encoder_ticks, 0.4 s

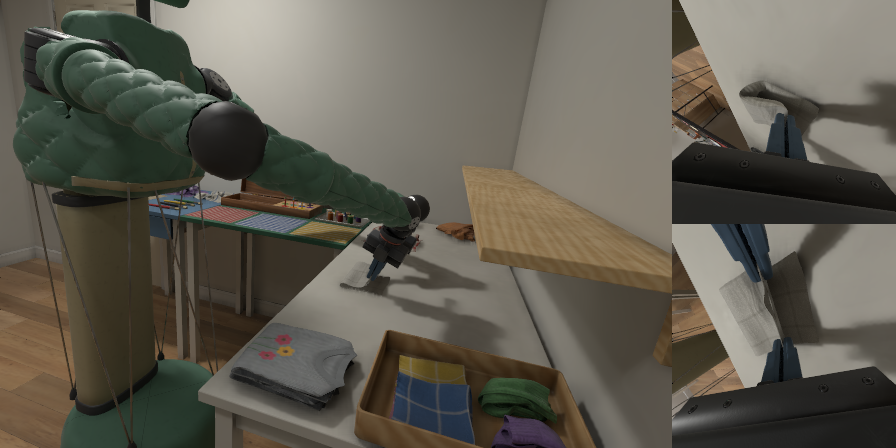R joints 78 17 -103 80 -77 72 -24, 758 83 828, -32 17 -93, 94 -9 -34, 2. L joints 42 36 -48 86 -91 94 127, 763 180 829, -34 -49 -80, 94 -9 -34, 2. Torso joints 754. Base. Camera 931 -849 1213, -29 92 -25, 94 32 8
2939,2246,878,2962,1174,2868,1772,2,2526,2455,1507,3029,1011,3119,3493,2,754,0,0,2048

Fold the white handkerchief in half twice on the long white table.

2917,2230,888,2905,1210,2895,1727,0,2532,2437,1500,2982,1022,3132,3506,0,754,0,0,2048
